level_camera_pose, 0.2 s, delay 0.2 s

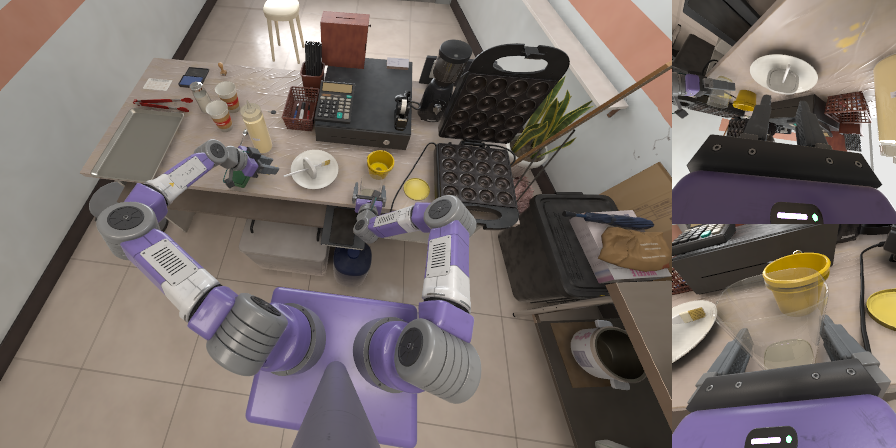R 133 892 562, 13 31 94, 99 0 -14, 94. L -227 765 574, 57 73 37, -55 0 84, 36. Camera 928, 0 91 42, 100 0 0
R533723390513531594599500486094 L443691394557573537445500584036

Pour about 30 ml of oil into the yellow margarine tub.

R533721385513531594599500486094
